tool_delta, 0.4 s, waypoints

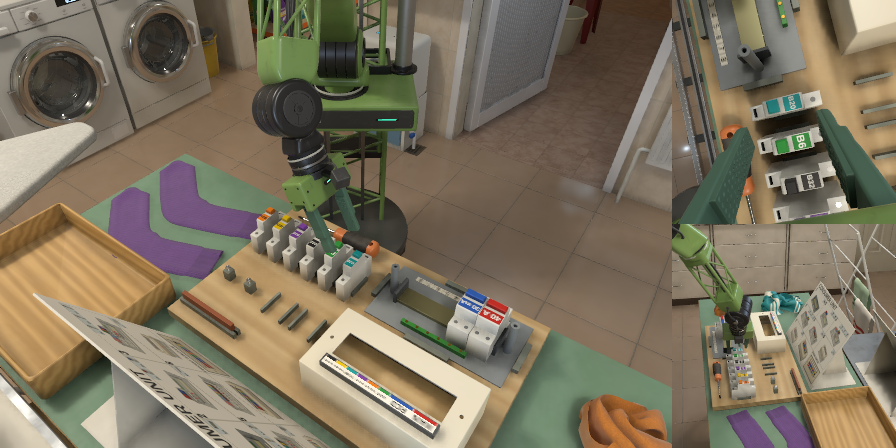R -4 591 638, 34 90 -26, -61 0 -80, 58. Base. Camera 720, -2 66 75, 100 3 0

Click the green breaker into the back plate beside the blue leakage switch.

R483501493499499500500 B500500500
